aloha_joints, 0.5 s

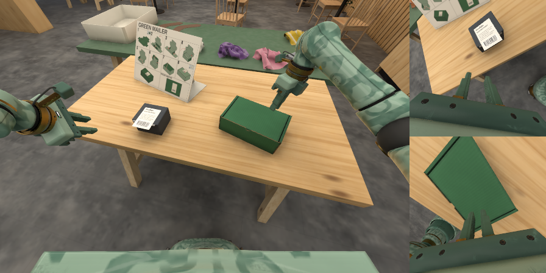R joints 76 37 -52 77 123 -133 48, 575 -260 160, -4 14 -99, 55 -82 -14, 14. L joints 108 88 -102 137 81 -75 18, 453 348 195, 58 -4 -82, -70 -53 -47, 30. Torso joints 282. Base. Head 0 53. Camera 163 0 528, 60 0 -80, 0 -100 0
[1.882, 1.535, -1.779, 2.383, 1.414, -1.302, 0.318, 0.27, 1.334, 0.638, -0.912, 1.352, 2.149, -2.319, 0.844, 0.13, 0.282, 0.000, 0.000, 0.000, -0.001, 0.932]

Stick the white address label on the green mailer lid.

[1.769, 1.579, -1.826, 2.287, 1.018, -0.699, -0.340, 0.27, 1.427, 0.440, -0.873, 0.967, 2.043, -2.334, 0.591, 0.13, 0.282, 0.000, 0.000, 0.000, -0.003, 0.930]
